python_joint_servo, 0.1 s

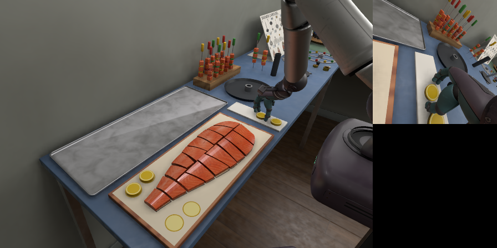R joints 12 55 -33 118 -35 -33 50, 427 -282 25, 1 -1 -100, 81 -59 2, 56, tips 15 11 124, 24 82 125, 7 82 125, -10 40 66, -22 39 59. Torso joints 780. Base. Camera 139 600 571, 51 -64 -57, -77 -63 2
arm.servo_j([0.206, 0.954, -0.569, 2.056, -0.607, -0.574, 0.870])
arm.gripper.move(0.056)
arm.move_thumb(0.015, 0.011, 0.124)
arm.move_index(0.024, 0.082, 0.125)
arm.move_middle(0.007, 0.082, 0.125)
arm.move_ring(-0.010, 0.040, 0.066)
arm.move_little(-0.022, 0.039, 0.059)
torso.move(0.780)
base.move(0.000, 0.000, 0.000)

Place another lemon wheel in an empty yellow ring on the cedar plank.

arm.servo_j([0.204, 0.963, -0.574, 2.054, -0.611, -0.582, 0.881])
arm.move_thumb(0.015, 0.012, 0.124)
arm.move_little(-0.021, 0.039, 0.059)
